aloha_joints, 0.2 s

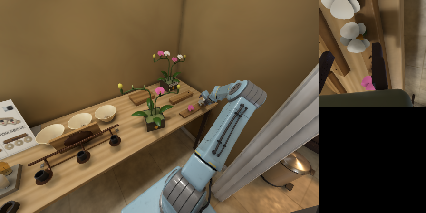R joints 82 55 31 82 -18 29 -154, 407 -586 73, 46 -20 -87, -88 1 -47, 61. Torso joints 480. Camera 9 135 695, 61 -43 -66, -58 -82 0
[1.432, 0.967, 0.536, 1.425, -0.312, 0.500, -2.680, 0.85, 0.480]

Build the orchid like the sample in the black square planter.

[1.431, 0.967, 0.536, 1.426, -0.310, 0.492, -2.676, 0.85, 0.480]
